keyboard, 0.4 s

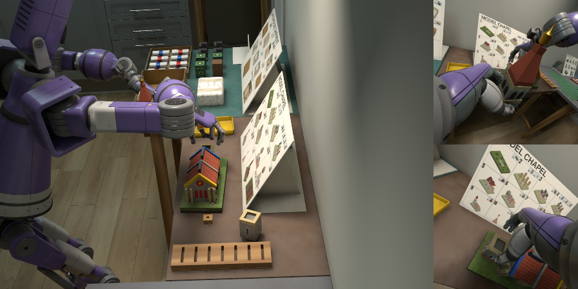R -104 1045 1546, 0 100 0, 100 0 -8, 68, tips 15 5 125, 24 88 125, 6 88 125, -10 40 66. L -303 1026 1686, -7 57 -82, -100 0 9, 38, tips 14 -18 124, 24 -71 125, 6 -72 125, -9 -34 67. Base. Camera 1166, -4 57 82, 100 7 0

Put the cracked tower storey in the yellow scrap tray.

R> d1 f26 s2 e1 x8 thumb 0 2 0 index 0 -6 0 middle 0 -7 0 L> x14
